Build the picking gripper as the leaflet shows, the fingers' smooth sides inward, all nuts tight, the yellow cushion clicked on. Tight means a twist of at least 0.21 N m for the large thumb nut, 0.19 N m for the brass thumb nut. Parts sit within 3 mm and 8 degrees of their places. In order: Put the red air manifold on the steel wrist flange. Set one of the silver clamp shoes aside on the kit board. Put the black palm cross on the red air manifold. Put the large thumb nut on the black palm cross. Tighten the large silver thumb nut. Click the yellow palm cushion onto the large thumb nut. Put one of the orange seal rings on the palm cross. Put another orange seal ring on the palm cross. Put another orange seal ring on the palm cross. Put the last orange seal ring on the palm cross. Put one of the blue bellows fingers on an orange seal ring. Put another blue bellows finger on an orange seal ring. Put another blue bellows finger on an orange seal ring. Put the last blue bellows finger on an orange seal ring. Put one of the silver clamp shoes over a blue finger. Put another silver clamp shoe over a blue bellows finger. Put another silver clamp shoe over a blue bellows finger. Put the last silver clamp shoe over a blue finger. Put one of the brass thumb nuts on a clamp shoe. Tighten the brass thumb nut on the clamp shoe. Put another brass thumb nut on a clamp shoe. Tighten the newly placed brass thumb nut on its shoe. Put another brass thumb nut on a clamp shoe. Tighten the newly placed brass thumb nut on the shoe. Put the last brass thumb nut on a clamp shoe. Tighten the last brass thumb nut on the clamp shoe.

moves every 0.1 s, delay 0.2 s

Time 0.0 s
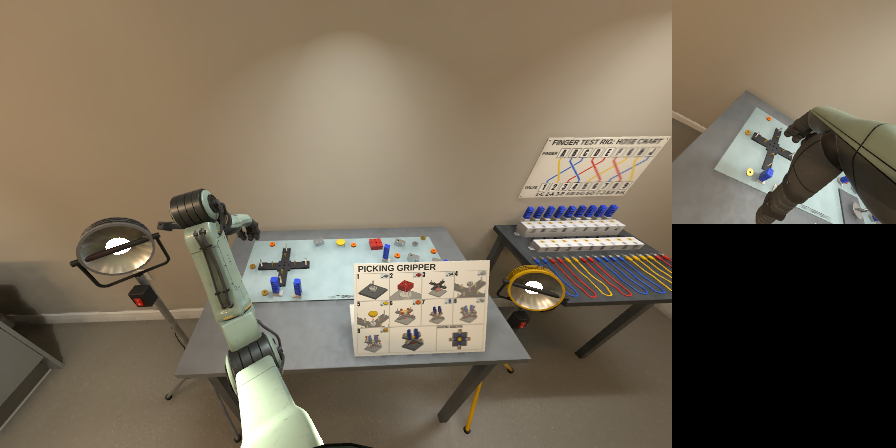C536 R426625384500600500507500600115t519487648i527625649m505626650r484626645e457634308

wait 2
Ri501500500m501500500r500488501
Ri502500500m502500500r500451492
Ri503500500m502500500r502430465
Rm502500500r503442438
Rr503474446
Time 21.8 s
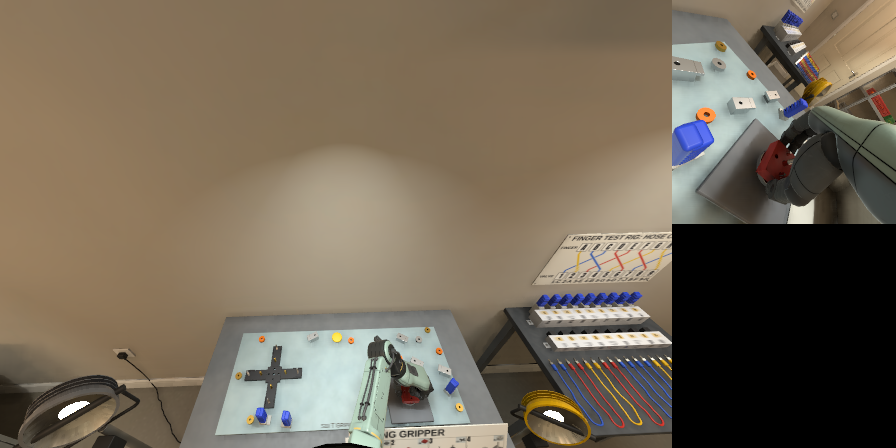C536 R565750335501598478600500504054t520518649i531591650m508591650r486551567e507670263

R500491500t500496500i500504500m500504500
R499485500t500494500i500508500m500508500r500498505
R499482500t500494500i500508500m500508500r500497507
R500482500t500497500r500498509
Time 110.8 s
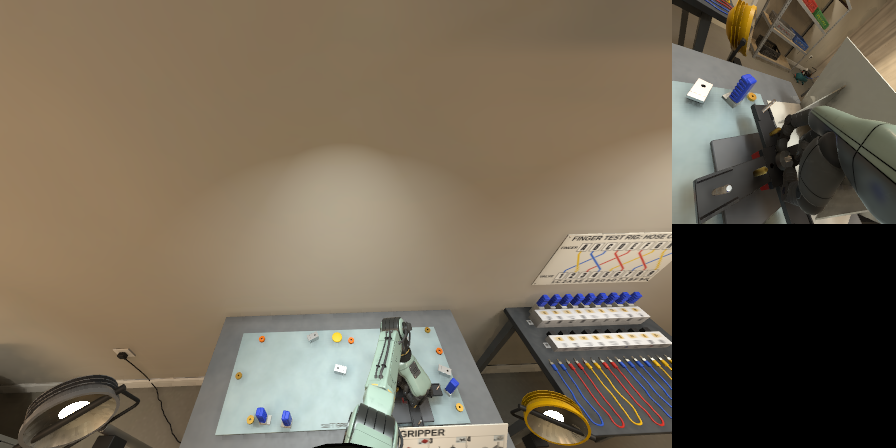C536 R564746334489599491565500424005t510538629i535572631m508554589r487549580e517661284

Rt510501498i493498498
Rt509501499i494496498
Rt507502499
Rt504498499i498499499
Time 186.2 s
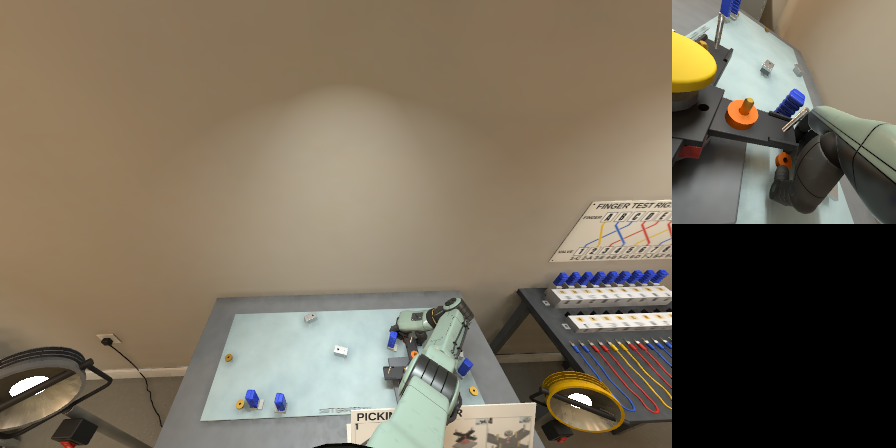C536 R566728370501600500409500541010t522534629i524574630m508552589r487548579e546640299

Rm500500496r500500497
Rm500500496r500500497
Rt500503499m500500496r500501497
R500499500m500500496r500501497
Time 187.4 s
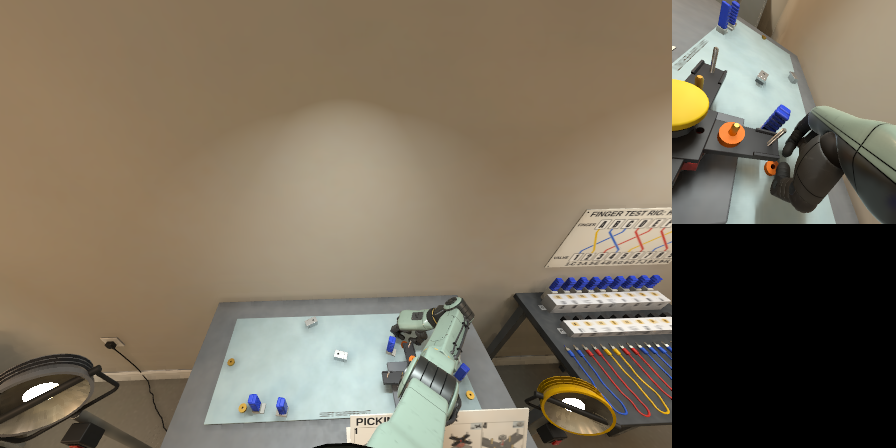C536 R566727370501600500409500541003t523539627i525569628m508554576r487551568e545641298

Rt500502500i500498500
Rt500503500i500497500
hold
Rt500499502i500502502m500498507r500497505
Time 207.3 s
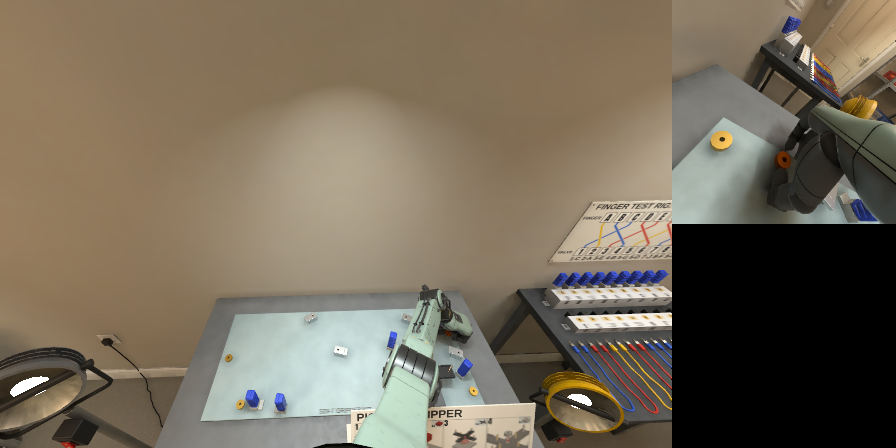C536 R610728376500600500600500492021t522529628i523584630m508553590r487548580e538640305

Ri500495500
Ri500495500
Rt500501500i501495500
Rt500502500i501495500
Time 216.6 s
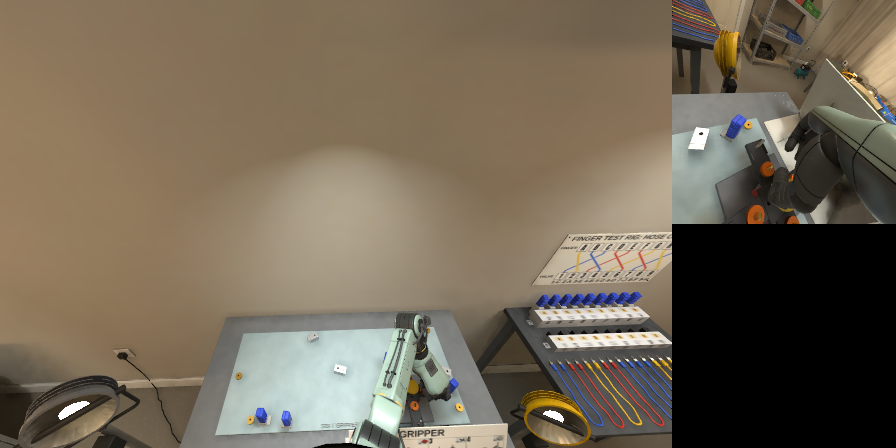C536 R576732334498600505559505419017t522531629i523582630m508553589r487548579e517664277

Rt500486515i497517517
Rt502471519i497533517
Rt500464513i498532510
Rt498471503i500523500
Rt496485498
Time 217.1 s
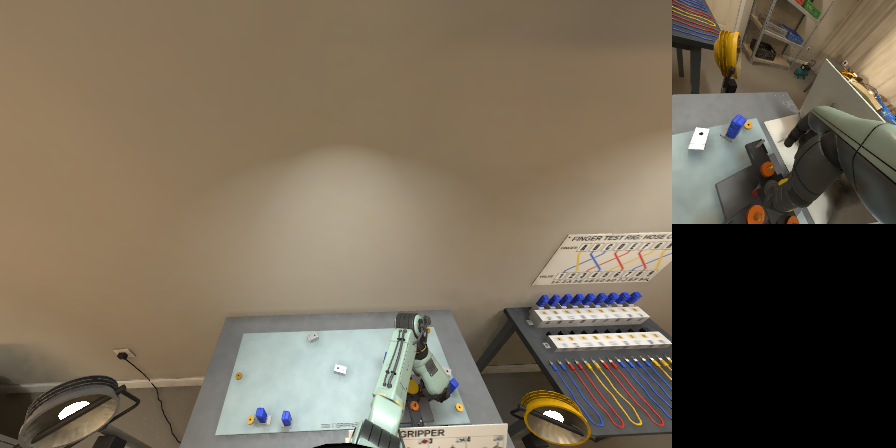C536 R576732334498600505559505419053t523509647i519610650m508553590r487548579e518664277

hold
hold
hold
R501497500t500508501i500490502
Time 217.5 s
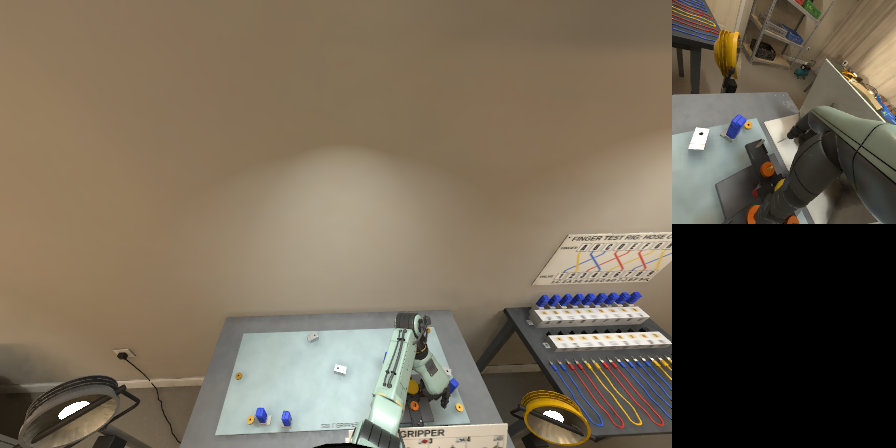C536 R576732334498600505559505419082t519487647i519625648m508553590r487548579e518664277

R503493501501500499500t500512502i500487502
R507492501501500498500t500513501i500486501
R510494501501500497500t500512500i500489500
R514495503501500497500t500511500i500490500
R518496504502500496500t500510500i500490500
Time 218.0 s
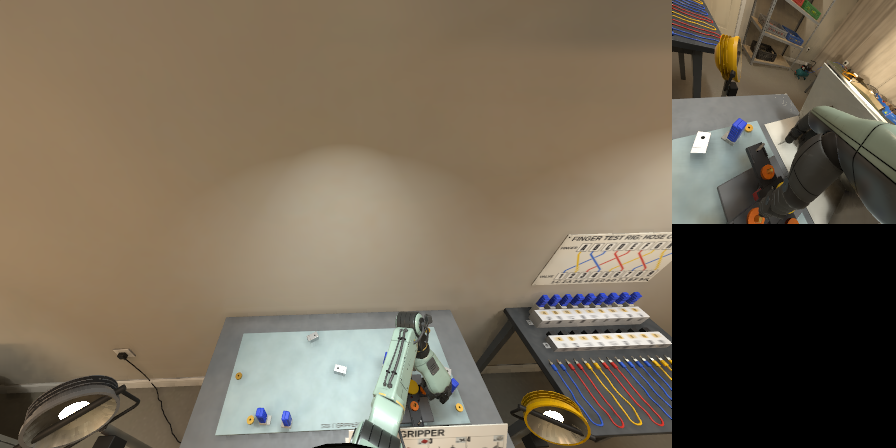C536 R578730334500600505559505419064t520499649i520612650m508553590r487548579e518664277

R521498504503500495500t500510500i500489500
R523499504503500494500t500511500i500489500
R525499504503500494500t500510500i500489500
R526500504503500494500t500510500i500495500
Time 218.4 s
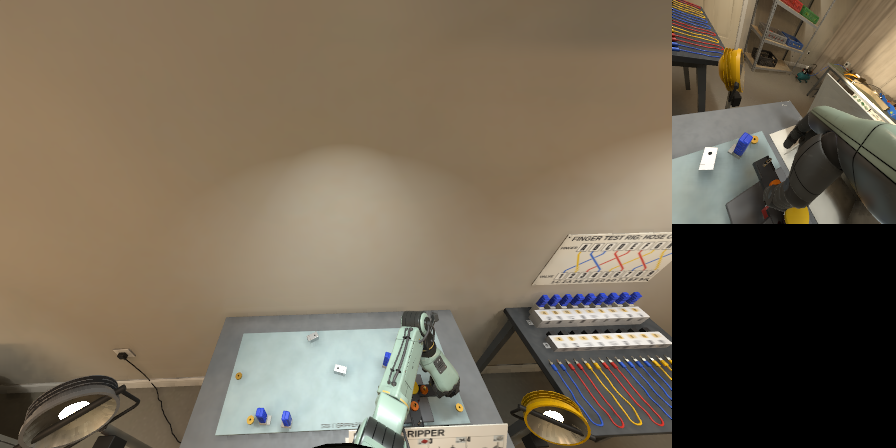C536 R585729336505600508559504419044t520512649i520598650m508553590r487548579e520663278

R525502504503500494500t500508500i500495500
R523503504503500494500t500500499m500500499
R519504504502500495500t501503499i501491499m500500496r500500497
R515507503502500496500t500501500i500498500m499500500r500500501
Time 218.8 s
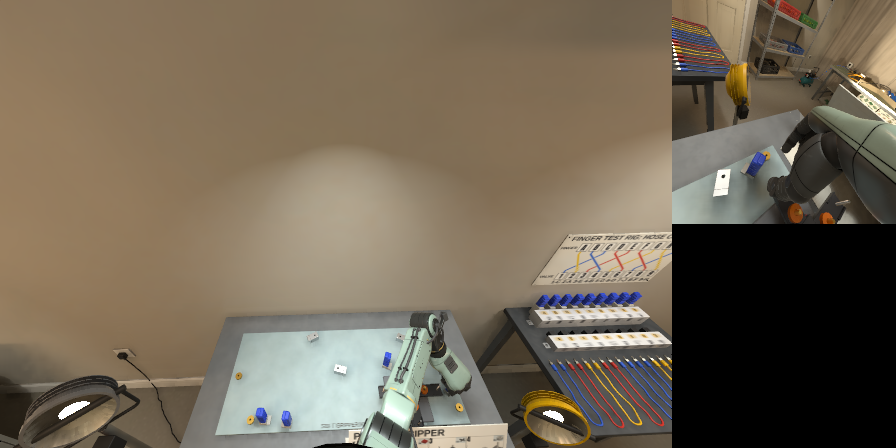C536 R597729338514598513559502419027t519524649i520589650m508553590r487548579e523662280

R511509502502500497500i500499500m500500501r500500501
R506511500501500498500t500505500i500496500m500500499r500500499
R502510500t500501500i500501500m500500501r500500501
R500508500500500499500r500500501
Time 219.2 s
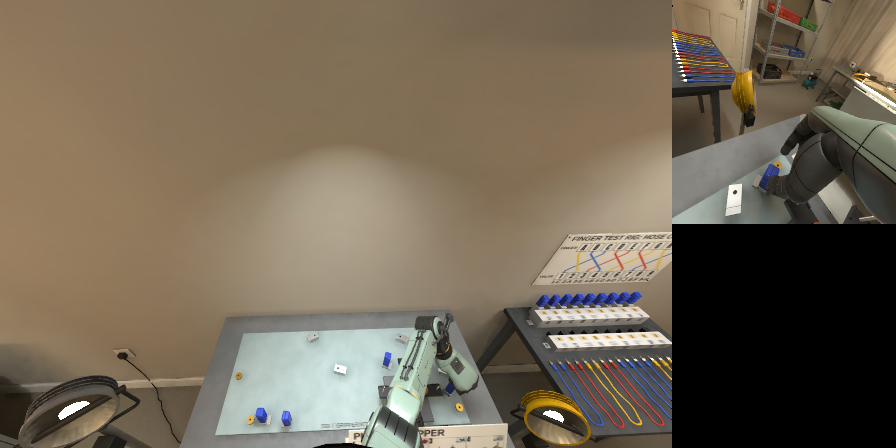C536 R605732339519597515559501420023t520526648i520584650m508552588r487548579e526660282

hold
hold
hold
hold
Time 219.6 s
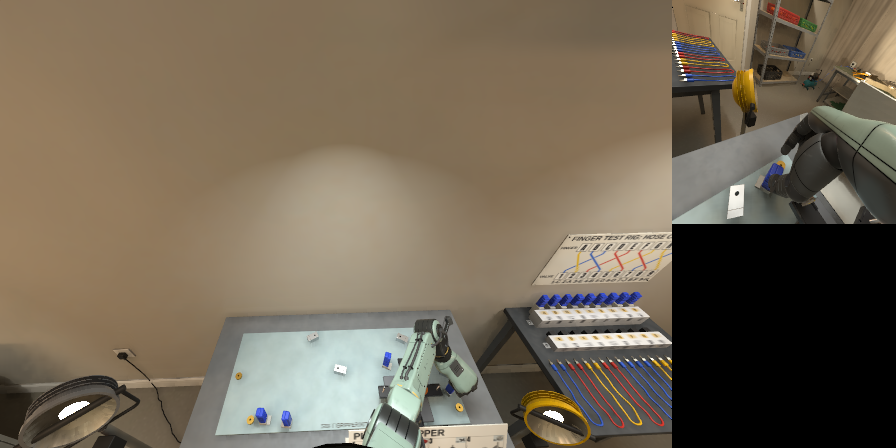C536 R605735339521597515559500419022t520527648i520585650m508552589r487548580e527659283

hold
R499507499500502500500
R498513499500503500500
R499517500500502500500
R500519500
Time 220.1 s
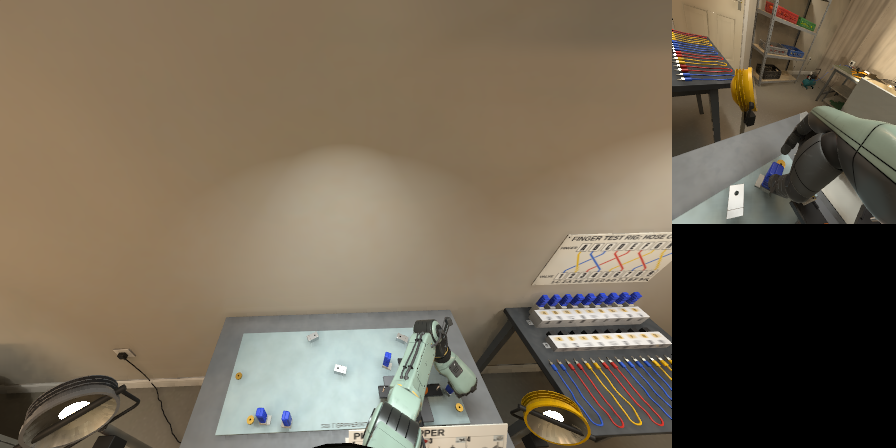C536 R605737339521597515558500418023t520527648i520585650m508552589r487548580e527659283

R500517499
R500511499
R500505500
hold
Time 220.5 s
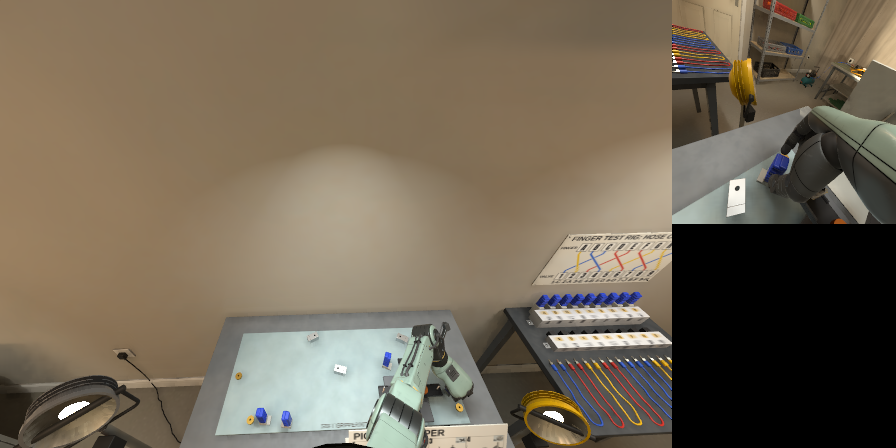C536 R605745339521597515557500418023t520527648i520585650m508552589r487548580e529657287

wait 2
Rt500501500i500499500
Rt500504500i500496500
hold
Rt500504500i500496500
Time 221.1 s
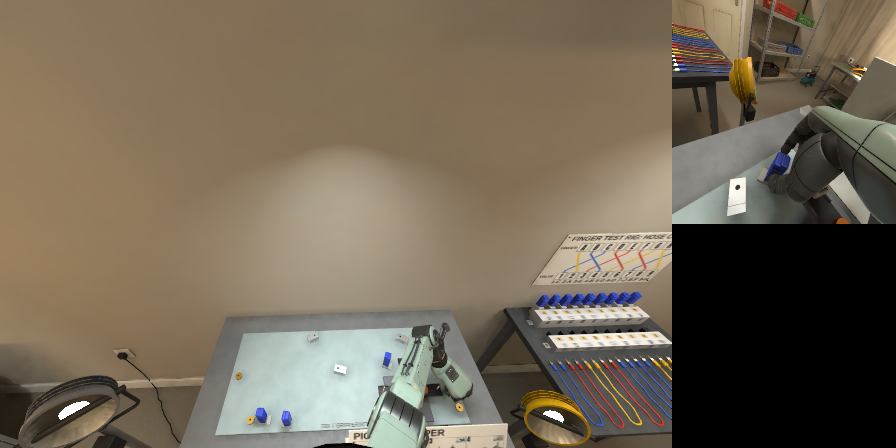C536 R605745339521597515557500418022t520528648i520585650m508552589r487548580e529656287

Rt500503500i500496500
Rt499503500i500496500
Rt499503500i500495500
Rt500503500i501495500
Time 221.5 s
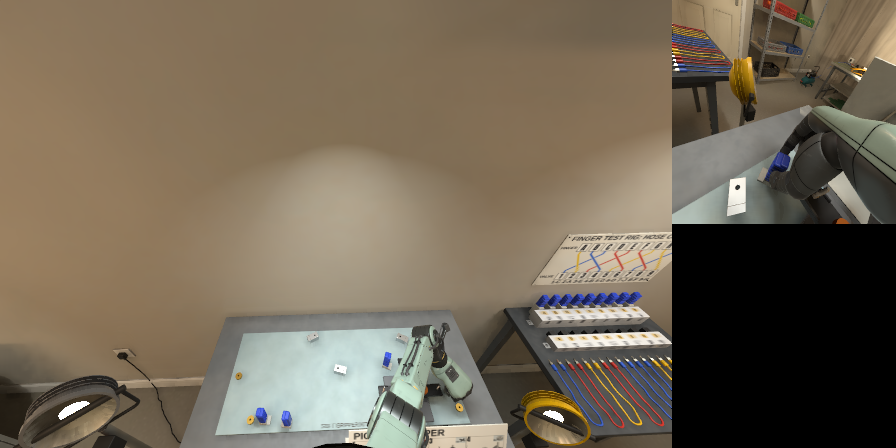C536 R605745339521597515557500418015t520532648i521580650m508552589r487548580e529656287

Rt500504500i500495500
Rt500503499i500497499
Rt501509498i501491497m500500497r500500497
Rt502516496i503485495m500500496r500500496
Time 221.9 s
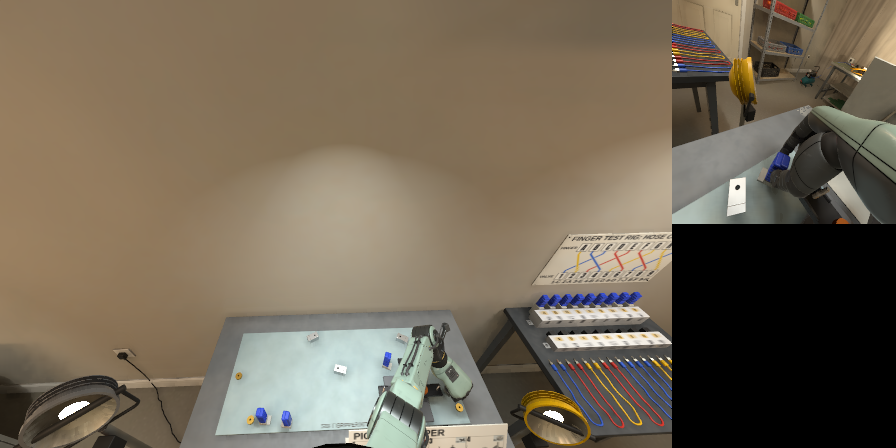C536 R605745339521597515557500418011t519534649i521576650m508552589r487548580e529656287

Rt502517495i503484495
Rt502518495i503483495m500500496r500500497
Rm500500496r500500497
Rm500500496r500500497
Rm500500496r500501497
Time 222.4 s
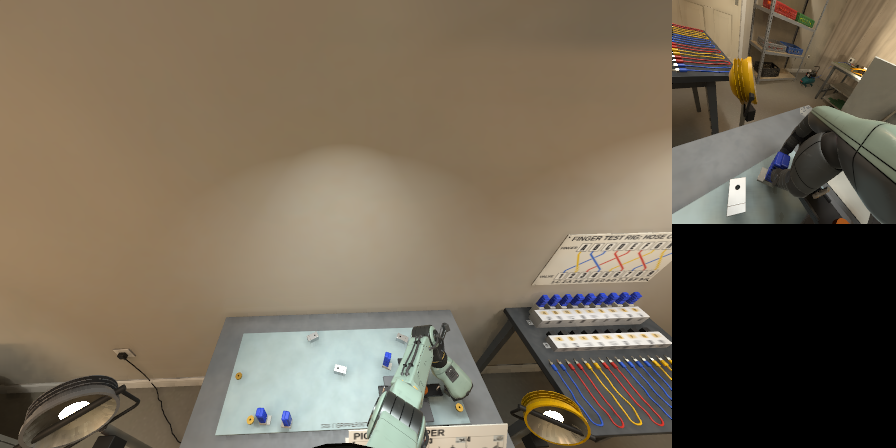C536 R605745339521597515557500418009t520536648i522575650m508553585r487548576e529656287

R500498500m500500496r500501497
R500491500
R499483500m500501497r500501497
R498473500500499500500
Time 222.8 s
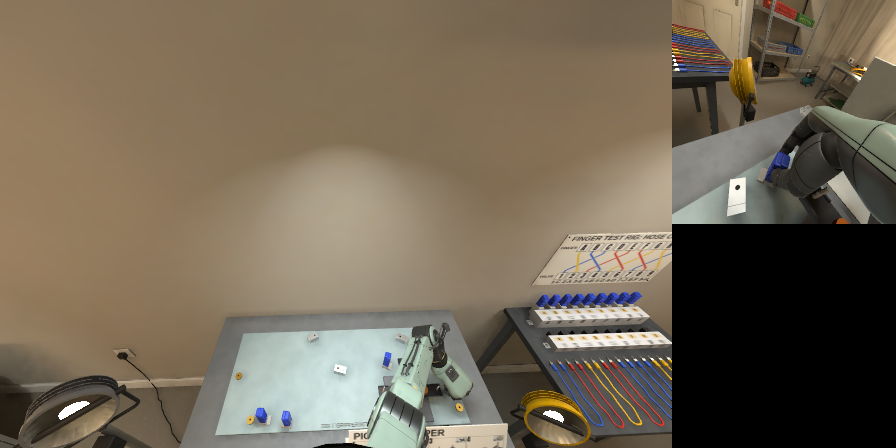C536 R605745339521597515557500418009t519536648i522575650m508553579r487549571e529656287

R497465500500498500500
R493461500500495500500m500501499r500501498
R490459501500493500500
R485462502500489500500
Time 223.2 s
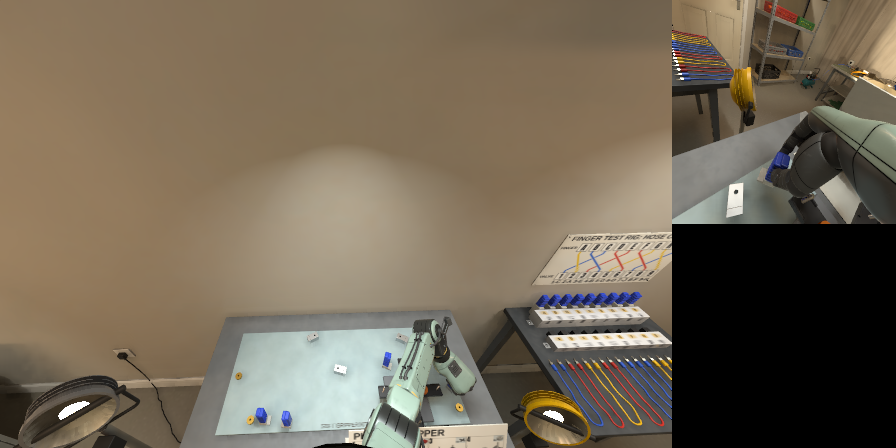C536 R604734339521597515558500419009t519536648i522575650m508554576r487550569e526660282

R480467504500485500500
R476476504499483500500
R475483504499483500500
R476489504500482500500
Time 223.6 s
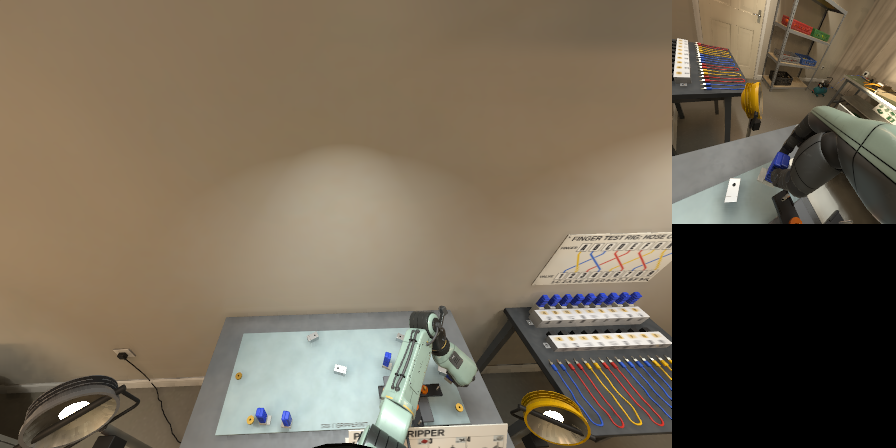C536 R597717340518597519571501429010t519536648i522575650m508555576r486551567e519665274

R477493504500482500500
R476496504500483500500
R476498504501483500500
R476499503501482500500
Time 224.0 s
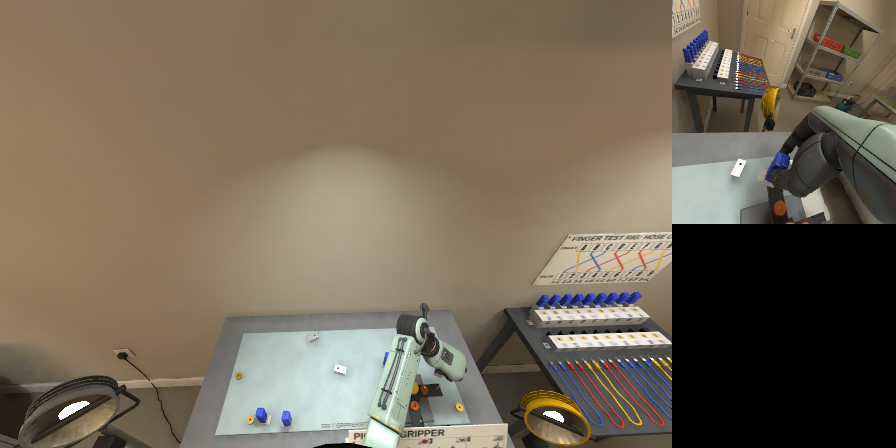C536 R587712342513597522587500451010t519536648i522575650m508555576r486551567e512669265

R476500503500482500500t503517495
R477502504500483500500
R477505504500483501500
R479509503500484501500
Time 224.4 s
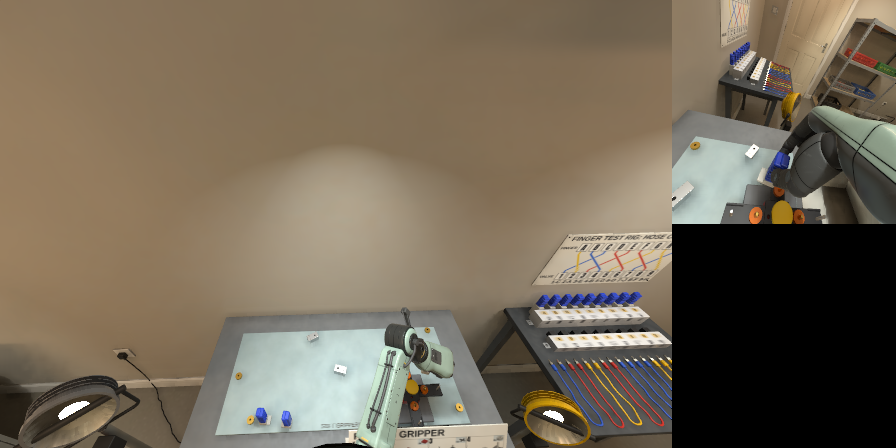C536 R576711344507597525597500476010t519536648i522575650m508555576r486551567e506671256

R481513503501487500500
R487515502501491500500
R494517501
R499512500
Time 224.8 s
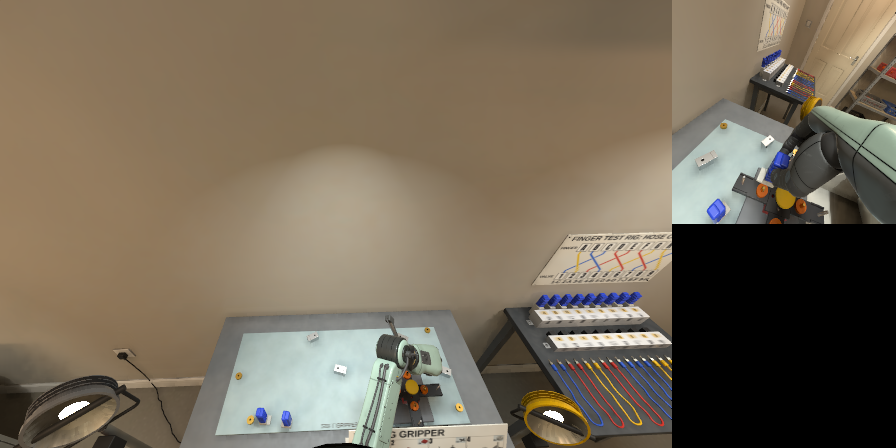C536 R566715346500597525600500499010t520536648i522575650m508555576r486551567e503672248

hold
hold
hold
R500500500500499500500
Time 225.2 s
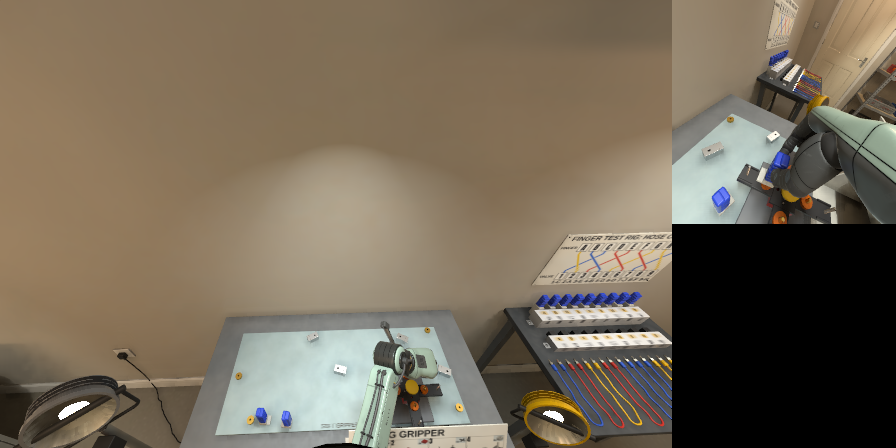C536 R565720346499597526600500502010t520536648i522575650m508555576r486551567e502672246

hold
R500500500
hold
hold
R499500500500502500500
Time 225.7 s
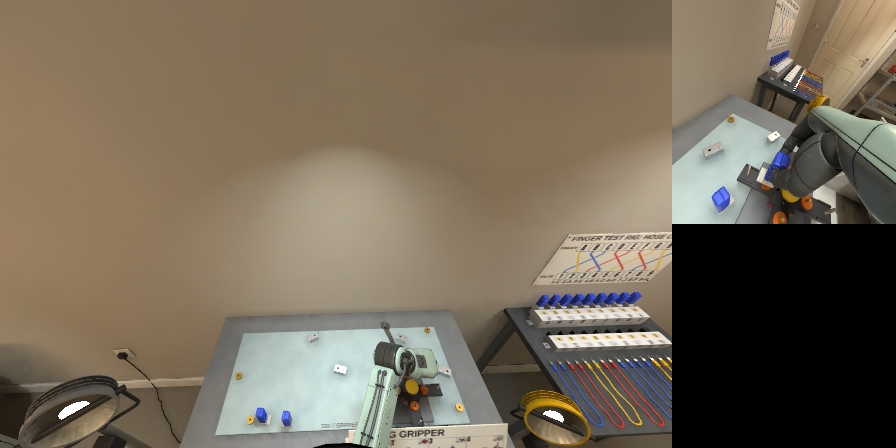C536 R565720346499597526600500503010t520536648i522575650m508555576r486551567e502672246

R499501500499504499500
R500503501499503499500
R500505501
R500505500
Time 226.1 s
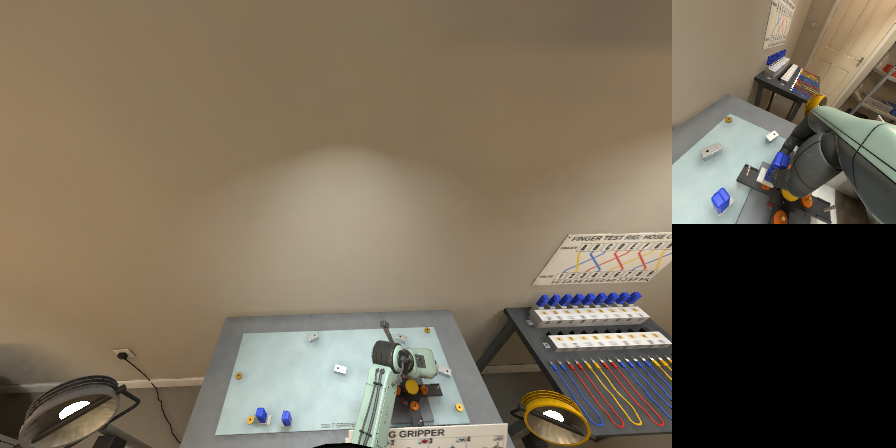C536 R564720346501597525600499500010t520536648i522575650m508555576r486551567e502672247

R500505499
R500505499t504517495
R500505500
R500505500
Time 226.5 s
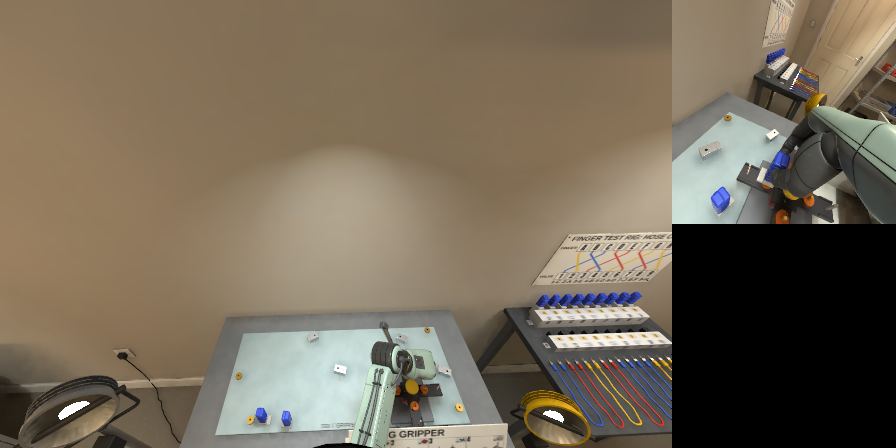C536 R564722346501597525600499499010t520536648i522575650m508555576r486551567e502672248

R500505500
R500503500
R500501500
hold
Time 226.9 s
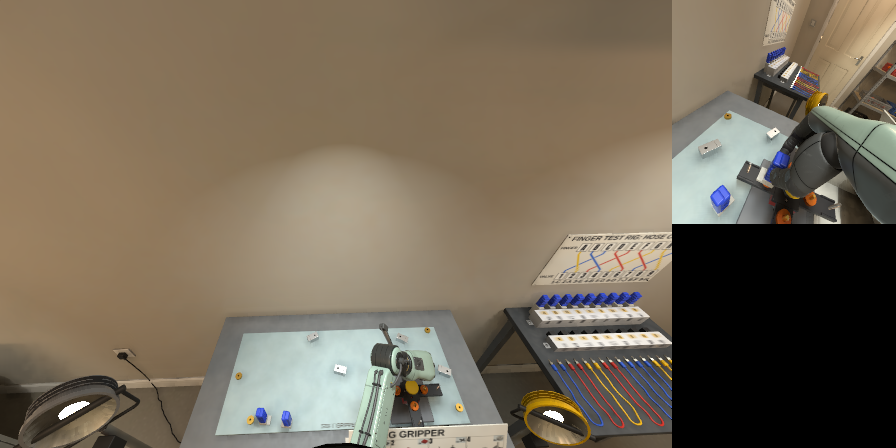C536 R564725346501597525600499499010t521536648i522575650m508555576r486551567e502672247

hold
Rt501511497i501489497
Rt500503499i500497499
Rt500499500i500501500
hold
Rt500499500i500501500
hold
Rt501496500i500503500
Rt500492500i499509500m500499505r500498505
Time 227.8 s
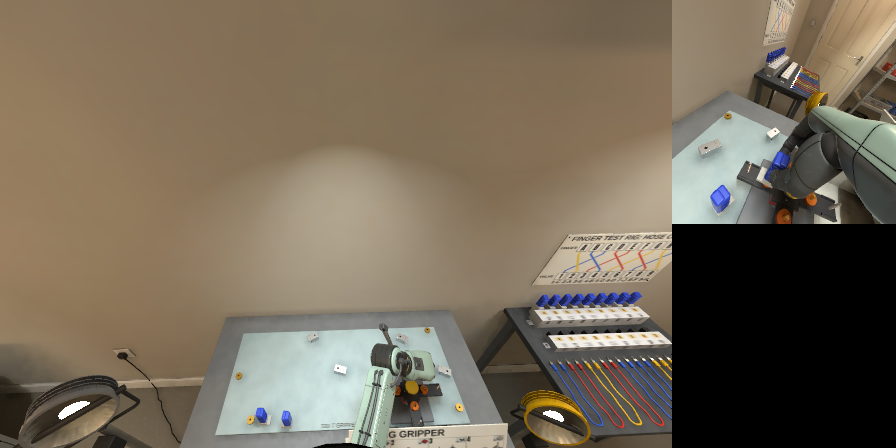C536 R564725346501597525600499499013t521534648i522577650m508555576r486551567e502672247

Rt499493500i498508500m500498509r500497507
Rt498497500m500498509r500497508
Rm500500507r500499507
Rm500499504r500500505
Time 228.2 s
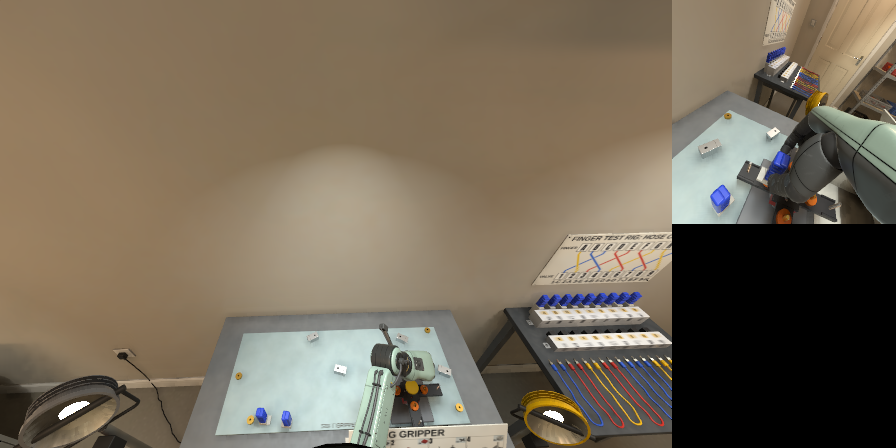C536 R564725346501597525600499499023t521526648i520585650m508553583r487549573e502672247

R500497500m500500503r500501503
R500489500m500500502
R497482500r500500501
R489477501499496500500
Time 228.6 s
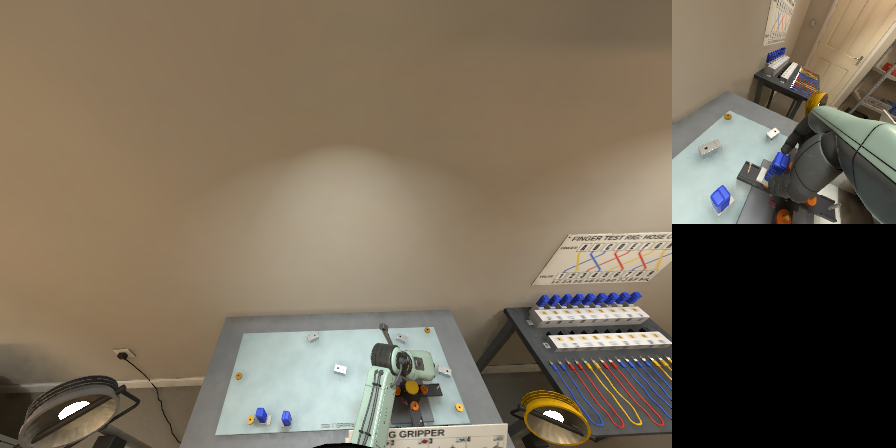C536 R564724346501597525600499499023t520527649i520586650m508552588r487548579e502672247

R477478503498492500500
R463486504498487500500
R453494504497483500500
R450497503497482500500
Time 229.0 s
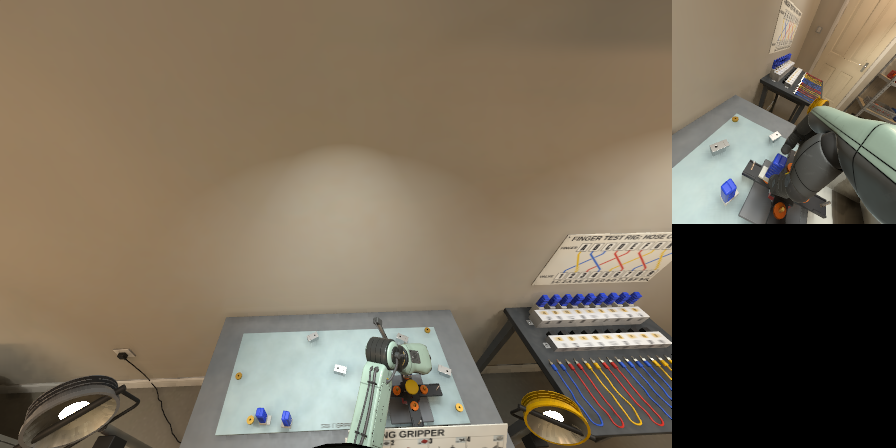C536 R557714347499597523600499507023t520527649i520586650m508552589r487548580e501672246

R449498501497482500500
R449499500497481500500
R449500498497481500500
R449501497498482500500
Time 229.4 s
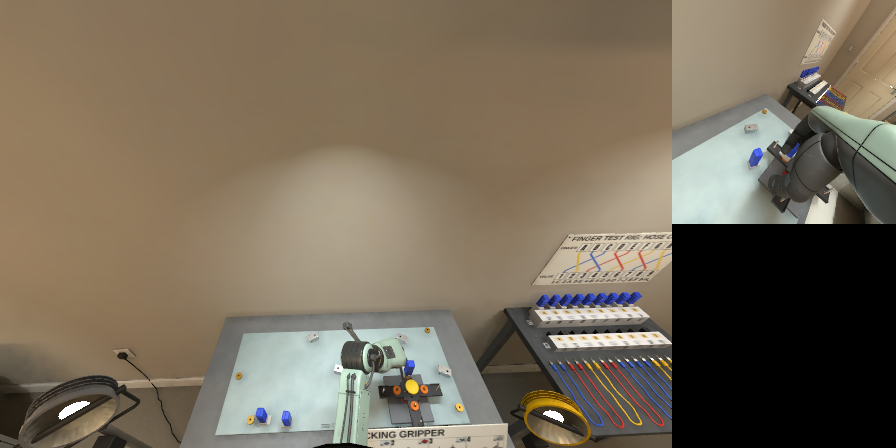C536 R535713347495598518594499533023t520527649i520586650m508552589r487548580e500672239

R448501495498482500500
R448501493497481500500
R448501492497481500500
R448502491498481499500
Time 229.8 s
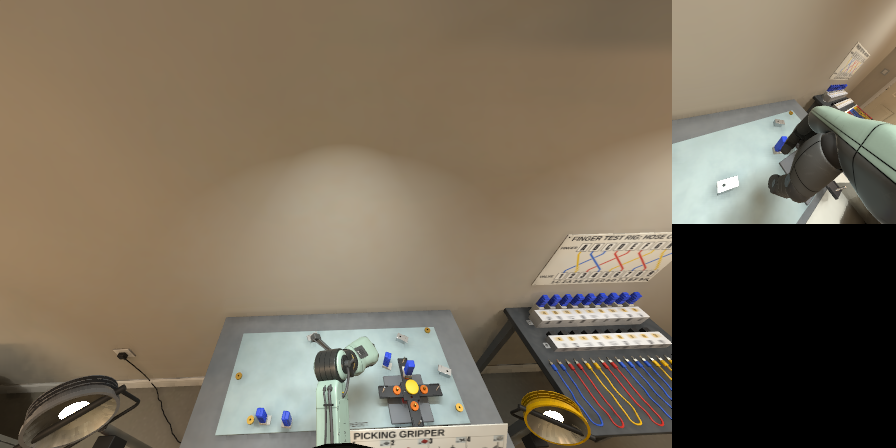C536 R513713345493599512582499558023t520527649i520586650m508552589r487548580e500672233

R449502489498482499500
R449502487498482500500
R449503485498482499500
R449504484498482499500
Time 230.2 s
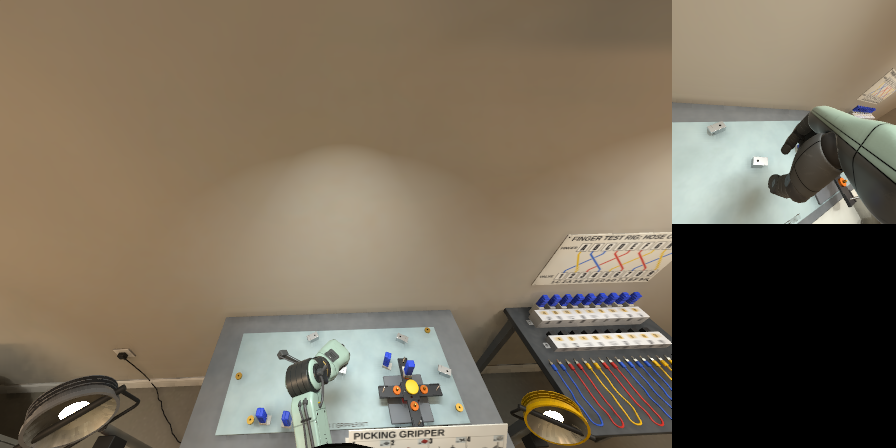C536 R490713341493600507563499578023t520527649i520586650m508552589r487548580e503672229

R449505483498482499500
R450506481498482499500
R451507480498482499500
R451510479498483499500
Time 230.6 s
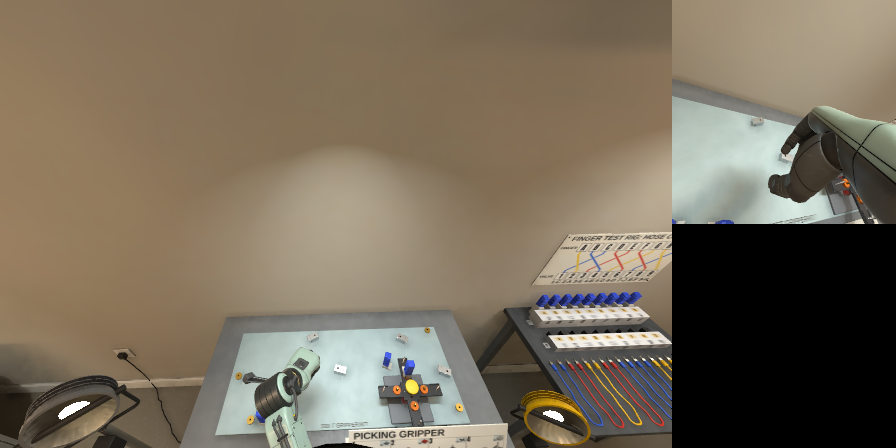C536 R468715333496600503540499592023t520527649i520586650m508552589r487548580e506671229

R452513478498483499500
R455518478499484499500
R460524480499486499500
R472530485499490499500
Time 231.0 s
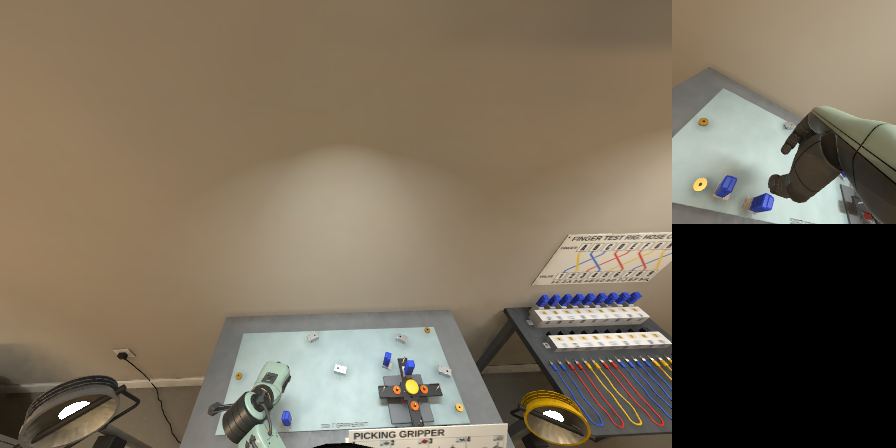C536 R447720324499600501515499599023t520527649i520586650m508552589r487548580e508672232

R483532491499494500500
R492527496
R497519499
R500510500
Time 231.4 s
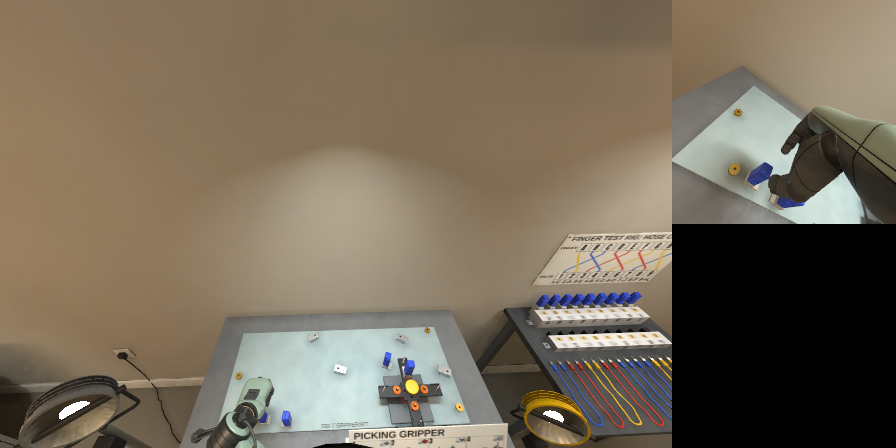C536 R437732318501600500503500600023t520527649i520586650m508552589r487548580e508672235

R501503500500499501500
hold
hold
hold
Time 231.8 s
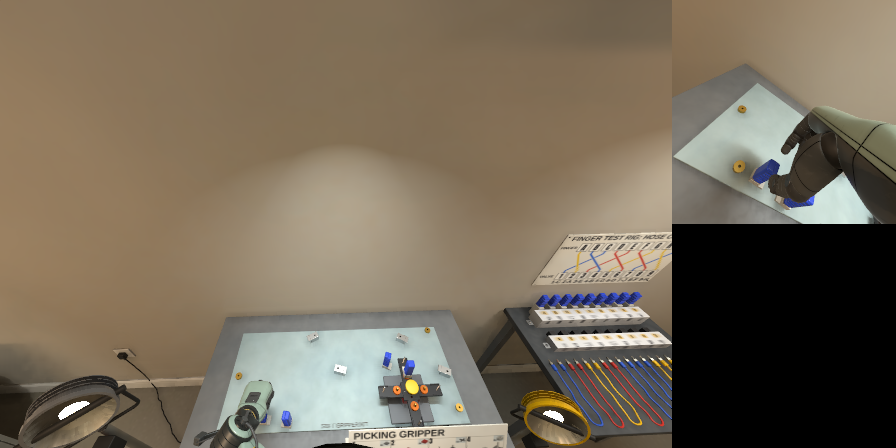C536 R437736318500600500502500600023t520527649i520586650m508552589r487548580e508672235

R499506500
R500512500
R500516500
R500518499
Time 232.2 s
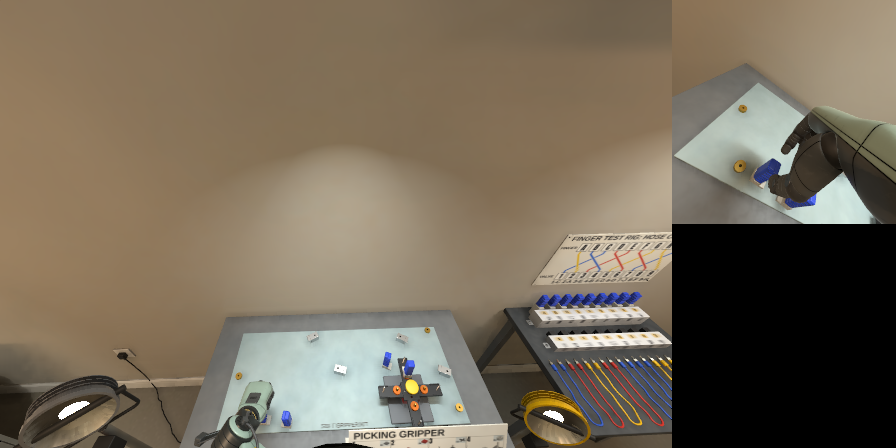C536 R436738318500600500502500600023t520527649i520586650m508552589r487548580e508672235

R500515499
R500510500
R500505500
hold
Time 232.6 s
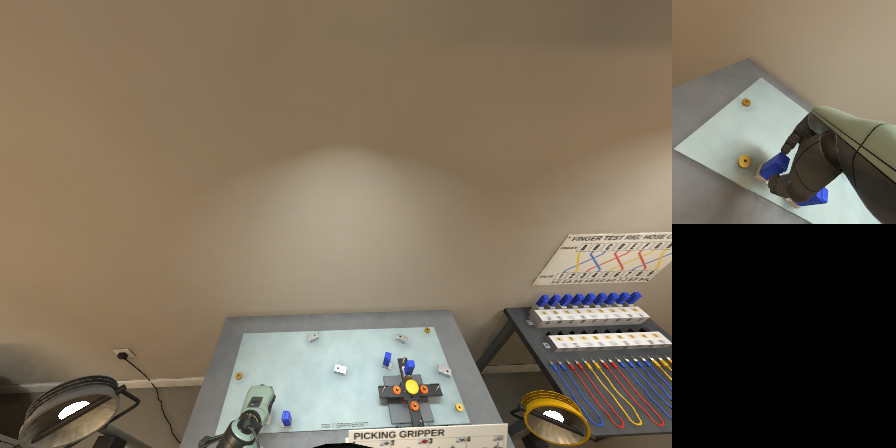C536 R436744318500600500502500600023t520527649i520586650m508552589r487548580e507672235

hold
Rt500501500i500497500
Rt500505500i501494500
hold
Rt500504500i501494500
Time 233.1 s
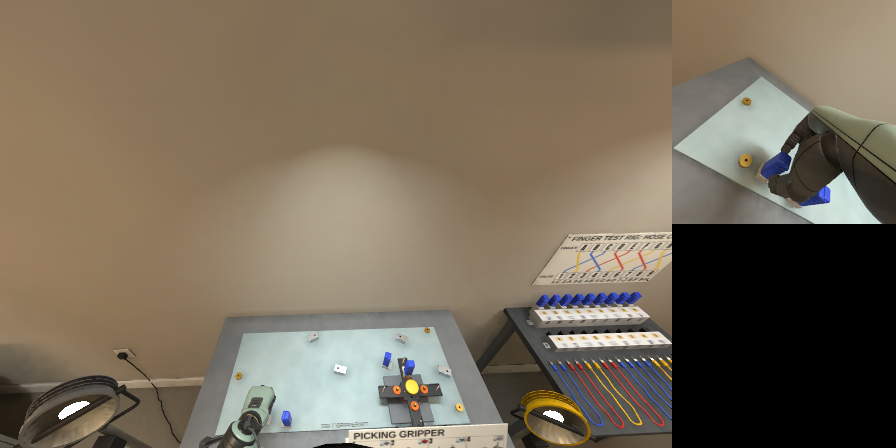C536 R436745318500600500502500600022t520527649i520585650m508552589r487548580e507672235

Rt500503500i500494500
Rt500503500i500494500
Rt499504500i500494500
Rt499500500i500498500
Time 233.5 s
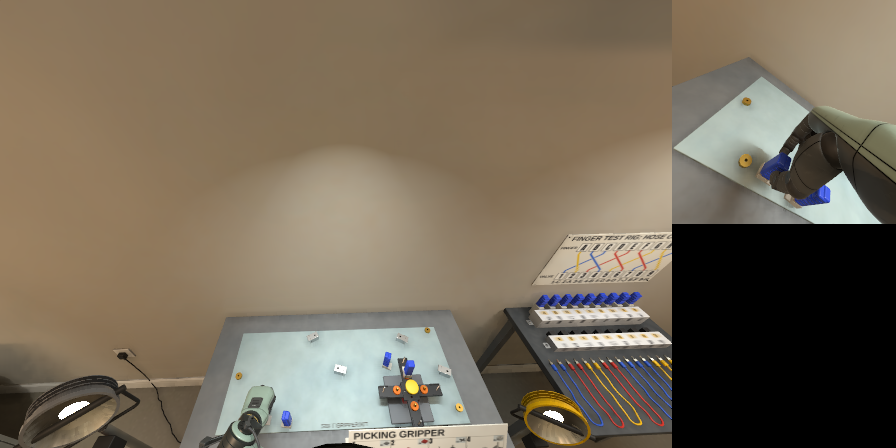C536 R436745318500600500502500600013t520533649i521577650m508552589r487548580e507672235

Rt500506499i501493498m500500499r500500499
Rt501513496i502486495m500500496r500500496
Rt502518495i503483494
Rt502518495m500500496r500500496
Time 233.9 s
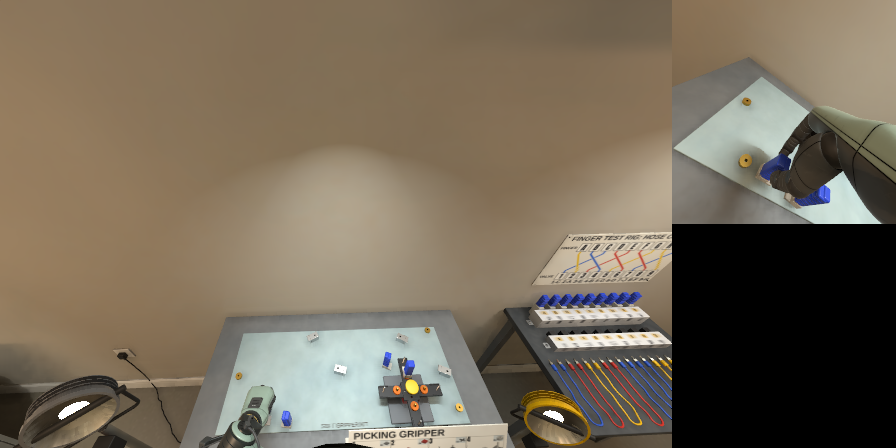C536 R436745318500600500502500600011t519533649i521574650m508552588r487548579e507672235

Rt502518495i503483494m500500496r500500497
Rm500500496r500500497
Rm500500496r500501497
R500498501
